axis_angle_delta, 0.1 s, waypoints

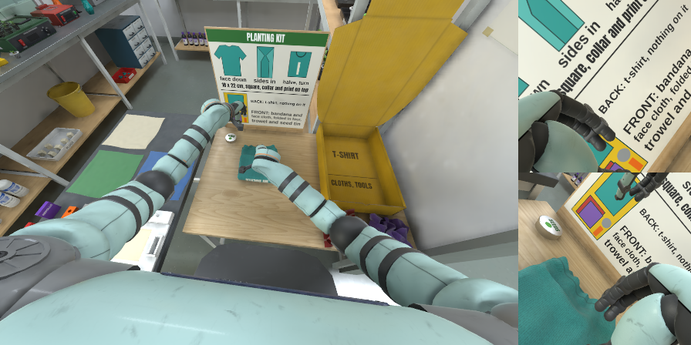R 516 58 894, 18 3 -98, 97 14 18, 36, tips 13 15 105, 18 64 106, 3 64 105. L 672 154 974, 35 -9 -93, -91 23 -36, 30, tips 13 -18 104, 17 -61 105, 3 -61 105. Base. Head 7 55. Camera 78 10 1480, 54 7 -84, 12 -99 0

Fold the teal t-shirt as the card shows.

right position: -2.6 0.8 -3.1; rotation: -0.09 0.61 -0.79 5.0; gripper: 3.6; thumb: 0.0 0.0 0.0; index: 0.0 0.0 0.0; middle: 0.0 0.0 0.0
left position: -0.3 0.6 1.0; rotation: 0.43 -0.76 0.49 0.2; gripper: 3.1; thumb: 0.0 0.0 0.0; index: 0.0 0.0 0.0; middle: 0.0 0.1 0.0
base: 0.0 0.0 0.0
